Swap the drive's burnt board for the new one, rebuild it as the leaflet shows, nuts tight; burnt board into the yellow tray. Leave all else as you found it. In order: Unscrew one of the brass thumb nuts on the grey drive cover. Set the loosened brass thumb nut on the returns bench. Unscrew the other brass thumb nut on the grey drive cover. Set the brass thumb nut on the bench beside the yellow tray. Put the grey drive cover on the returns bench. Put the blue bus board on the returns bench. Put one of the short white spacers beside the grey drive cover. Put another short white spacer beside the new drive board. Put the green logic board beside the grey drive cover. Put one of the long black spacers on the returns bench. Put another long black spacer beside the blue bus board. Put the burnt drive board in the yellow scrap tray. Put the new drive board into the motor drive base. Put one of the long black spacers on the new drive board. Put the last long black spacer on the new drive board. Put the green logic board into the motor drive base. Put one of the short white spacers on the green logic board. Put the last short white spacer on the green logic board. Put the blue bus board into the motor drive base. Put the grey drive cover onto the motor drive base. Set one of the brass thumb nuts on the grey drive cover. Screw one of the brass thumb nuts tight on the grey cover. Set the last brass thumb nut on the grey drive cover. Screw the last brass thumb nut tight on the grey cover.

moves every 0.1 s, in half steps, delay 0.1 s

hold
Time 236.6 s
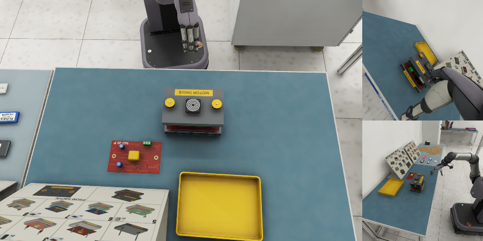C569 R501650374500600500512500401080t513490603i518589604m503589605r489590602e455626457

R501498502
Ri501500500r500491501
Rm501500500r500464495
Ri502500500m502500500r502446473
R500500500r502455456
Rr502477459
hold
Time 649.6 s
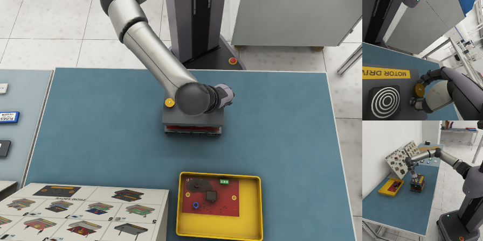C569 R517665326499600499572501569032t513517604i520562606m506562605r492534556e462613369

R503498503500448500500
hold
hold
R500498503
R500498503500500500500
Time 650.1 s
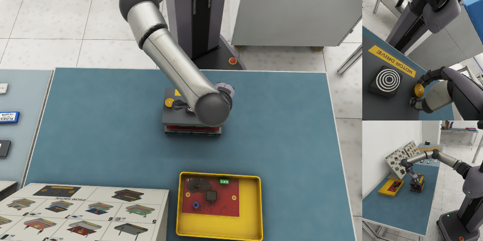C569 R518665327500600500541500591032t513517604i520562606m506562605r492534556e472613365

Rt500505500i500494499m500495500
hold
Ri500494500
Rt500504500i500496500m500495500
Rt500504500i500501500m499500500
Rt500501500i500499500m500499500
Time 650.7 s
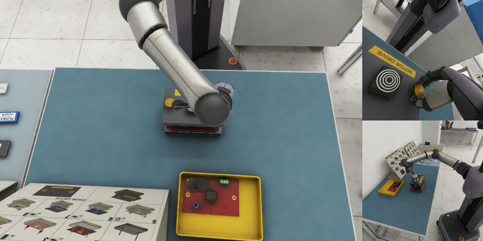C569 R517665327500600500541500591023t513522605i520557605m505557606r492534556e471613365

Rt501508498i499496499m500496498r500500499
Rt501513496i499492498m500492497r500500497
R501498502500504500500t501516495i499491497m499491496
R501498502500514500500t501516495i499490497m499491497
R501498502500530500500r500500498
R501498502500560500500i498492498r500500498
R501498502500590500500r500500498e424506535
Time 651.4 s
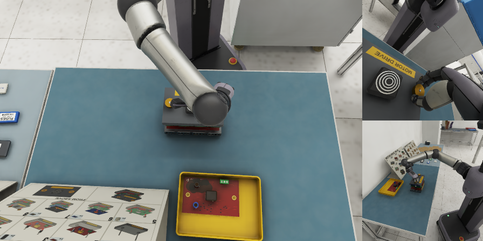C569 R517665327500600500550500587019t513524604i521555605m505557605r492534552e468612366

R501498502500616500500
R501498502500630500500i499491498r500500498
R501498502499636498500
R503498500499638498500e405530568
R503500500499636496500t501514496r500501498
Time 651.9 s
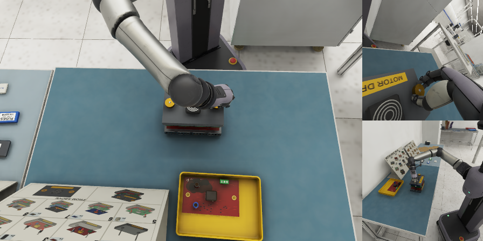C569 R517665327498600500595502532019t513524604i520556605m505557605r492534550e452614375

R503498500499634496500
R503498500499630496500
R503500500497628497500e473528524
R503500500499632498500m500491497r500501499e491516505
R502498499499636498500
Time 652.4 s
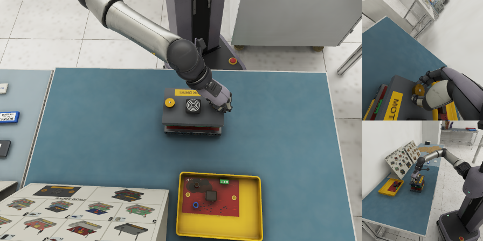C569 R517665327499600501582501443019t513524604i521555605m505557605r492535548e440620385

R502498499497640500500
R502498499497640500500
R502498499496640501500
R499498498494642500500
R499498498496642501500
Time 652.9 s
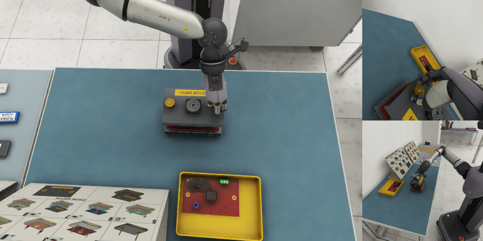C569 R518665327500600502500502400019t513523604i521555605m505556605r492536547e448610380

R500498500497640500500
R500498500497640500500t500517495i498493498
R501498502498638501500
R501500502498630501500
R501500504498614501500e594480489
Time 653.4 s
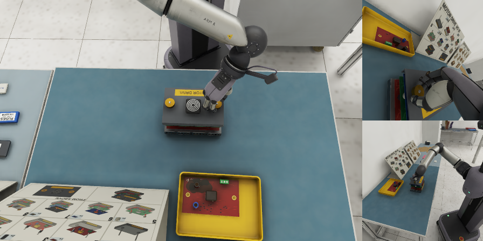C569 R517665327500600500417500445019t512522604i520554605m505555605r492536547e472598371

R501498504500580500500
hold
hold
hold
hold
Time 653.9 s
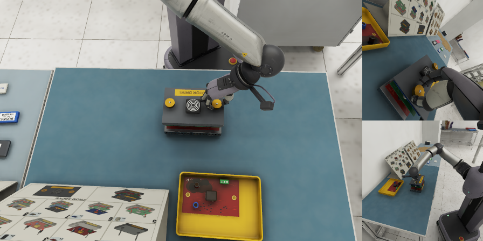C569 R517665327500600500400500494019t512522604i520554605m505555605r492536547e484596370

hold
R501498502500490500500t501510498i499496499m500496499
R501498502500474500500t500501500i500499500m500499500
R500498503500444500500t500499500i500501500m500501500
R500500503500416500500t500497500i500503500m500503500
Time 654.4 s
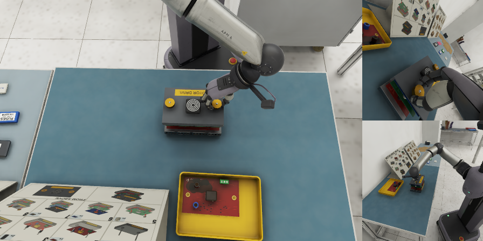C569 R517665327500600500402500482022t513521605i520555605m505556605r492536547e483595371

R500500503500390500500t499497500i500504500m500504500
R500498503500374500500t499496500i500506500m500505500r500499502e406498532
R503496503499364498500r500499504
R503498503499362498500t500498500r500498506
R504498505497360500500r500498505e371556541
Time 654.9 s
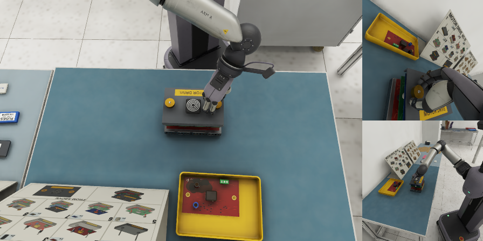C569 R517666326500600501449501414032t512516605i520561605m505562605r492535550e465595377

R504498505498360501500t501500500r500499504
R505498503498360501500r500500503e379616538
R504498502498362501500e396634533
R501498502497364500500
R499498498497366500500
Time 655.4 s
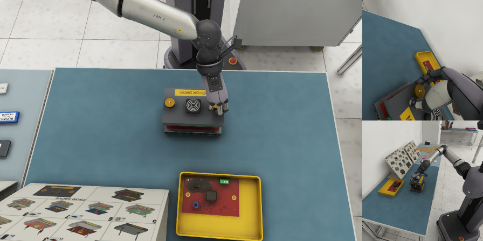C569 R518666327499600501534502406032t513516605i520561605m505562605r492534555e445610383

R500498500497368497500
R502498499497370497500
R500498497497368497500
R502498499499364498500
R504496499499362498500
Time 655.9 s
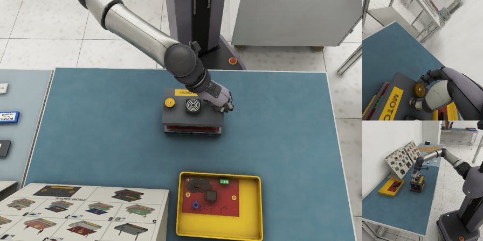C569 R517666327498600501598502479032t513516605i520562605m505561605r492534555e443617382

R506496500499360496500
R507496502500358494500
R507498502502358496500
R507498502500368497500
R505498503500382497500
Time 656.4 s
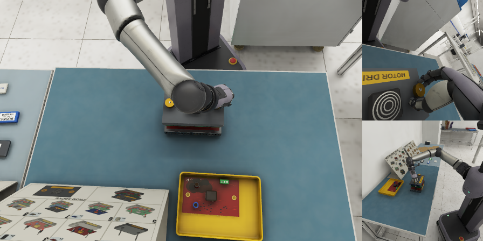C569 R517666327499600500578501562032t513516605i520562605m505562605r492534555e458613372

R504496505502414499500
R501498504502450499500
R501498502500478500500
R501498502
hold
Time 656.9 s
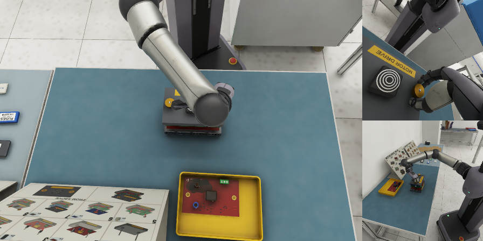C569 R517665327500600500541500591032t513516605i520562605m505562605r492534555e472612365

hold
Rt500506500i500495500m500495500
hold
Rt500506500i500495500m500495500
Rt500505500i500495500m500495500
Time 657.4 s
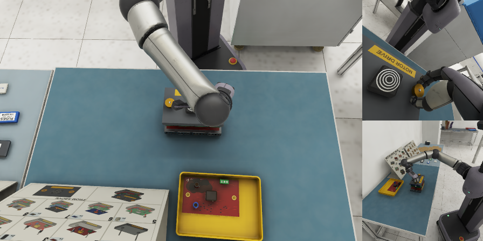C569 R518665327500600500541500591024t513521605i520558605m505558605r492534555e472612365

Rt500500499i500499500m500495500
Rt500503499i500498499m500499499
Rt501510497i499496498m500497498r500500499
Rt501515496i499494498m500496497r500500497
R500498503500502500500t501513497m500495498
R500498503500512500500
R500498503500530500500i499494499r500500498
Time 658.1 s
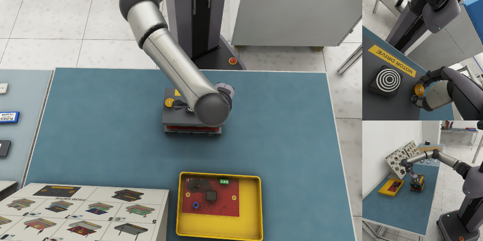C569 R518666327500600500543500590021t512523604i520556605m505556605r492534552e471612365

R500498503500560500500r500500498
R500498503500590500500t502512497r500500498e423506533
R500498503500614500500
R500498503500630500500t503514496i499493498m500494498r500500498
R501498502499636498500t503515496i499492498m500493498
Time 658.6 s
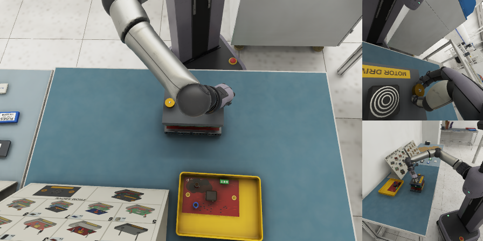C569 R517666327499600499582501557021t512523604i520556605m505556605r492534550e461613370

R501498502500638497500t503516495m499492497r500501498e404528569
R501498502500636497500
R503498503499634496500i499491497r500501499
R504498502497632497500r500501499e456526541
R504498502497628497500e471528525
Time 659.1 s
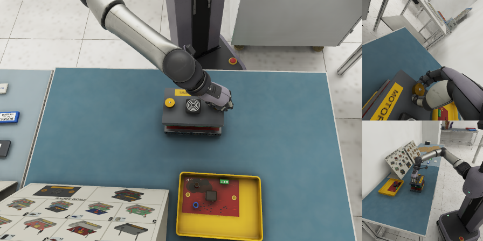C569 R517666327498600501594502466019t512524604i520557605m504556605r492535548e443617383

R504498502497628497500e491522505
R503498500496632498500
R503498500496636498500e536460474
R504496499496638501500
R504498499497640500500
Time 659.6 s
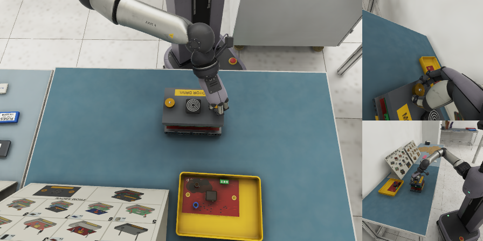C569 R517666327500600502521502402019t512524604i521556605m504556604r492536547e444614382

R503498497496640501500
R502498499496642501500t505515496i498491498r500501499
R502498499497640503500
R502496499498640504500e622462457
R502498499498640504500t503517495m501495498
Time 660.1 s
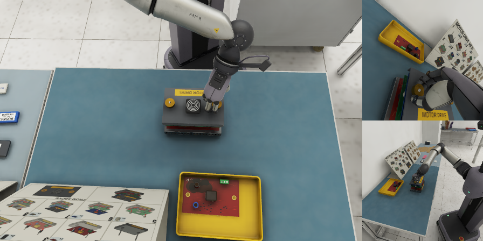C569 R517666327501600501431502428020t513522604i520555605m504554604r492536546e467599373

R503498500498630504500
R503498500500616503500e599480485
R502498499500584503500
hold
R502498499
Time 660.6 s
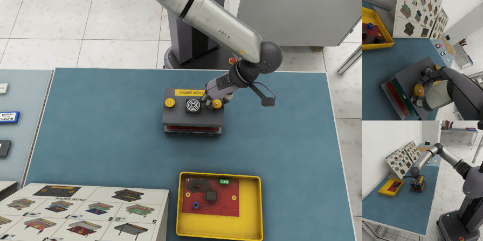C569 R517666327500600500400500492020t512522604i520555605m505555604r492537546e483596370

hold
hold
hold
R502498499500490500500t503511497i499495499m500497499
R502498499500476500500t501502500i500499500m500499500
R500498500498446501500t500499500i500501500m500501500
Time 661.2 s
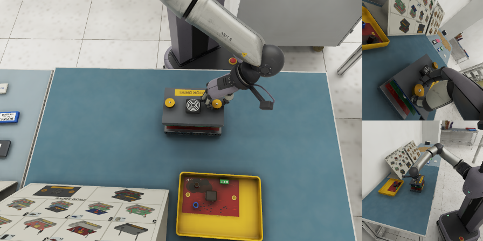C569 R518666327500600500400500493020t512522604i520555605m505555604r492537546e484596370

R499498498498414501500t500497500i500502500m500502500
R500498500500388503500t500497500i500504500m500504500
R501498502501372502500t500496500i500504500m500504500e407498531
R503498503501366502500
R503498503500362500500
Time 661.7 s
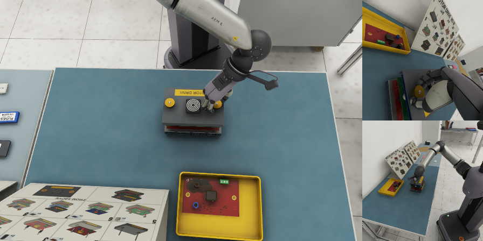C569 R517666326500600500426500432029t512517605i520560605m505559605r492537546e469594375

R503498503500362500500i500501500e370556543
R504498505497360500500r500499502
R504498505497360500500i500501500m500501500r500499504e380608542
R504498505497360500500r500499505e396632536
R501498502497362500500t501500500i500501500r500499505
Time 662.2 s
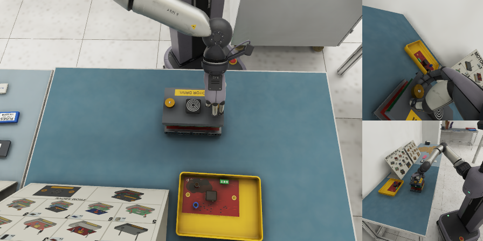C569 R517666327500600501505501400032t512516605i520561605m505560605r492536548e449605382

R499498498497366500500r500499504
R499498498497368500500m500501501r500499504
R502498499497370500500
R502498499499370498500
R502498499499366498500
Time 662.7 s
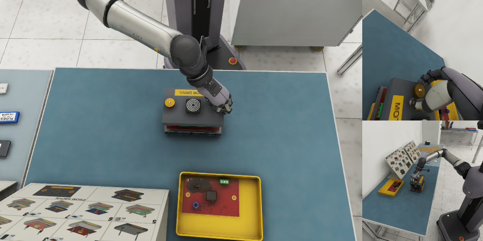C569 R517666327498600501588502453032t513516605i520562605m505561605r492534555e441619384

R504498499499362496500m500501500
R506498500499358496500
R507498502502358496500
R507498502500358497500
R507498502502368499500
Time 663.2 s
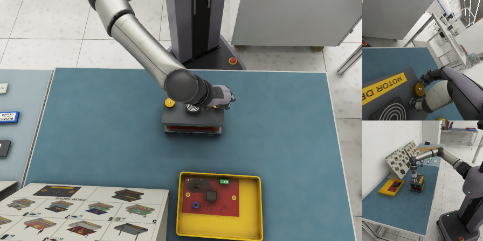C569 R517666327499600500589501546033t513516605i520562605m505562605r492534555e458613372

R505498503502380499500
R504498505502414499500
R503498503502450499500
hold
hold
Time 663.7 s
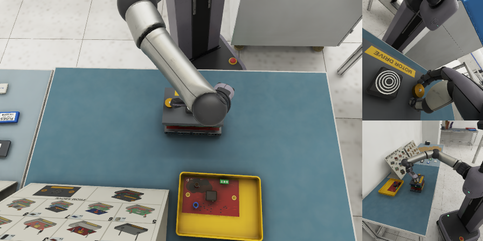C569 R517666327500600500544500590033t513516605i520562605m505562605r492534555e471612366

hold
hold
Rt500505500i500495500m500495500
hold
Rt500505500i500495500m500495500
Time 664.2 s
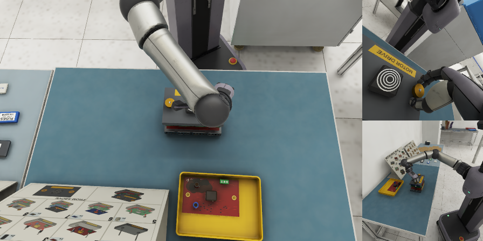C569 R517666327500600500541500591027t513519605i520559605m505559605r492534555e472612365

Rt500505500i500495500m500495500
Rt500504500i500500499m500495500
Rt500502500m500500499
Rt500505499i499496499m500498499
Rt501511497i499492499m500495498r500500498
R500498503500502500500t501511497m500493498
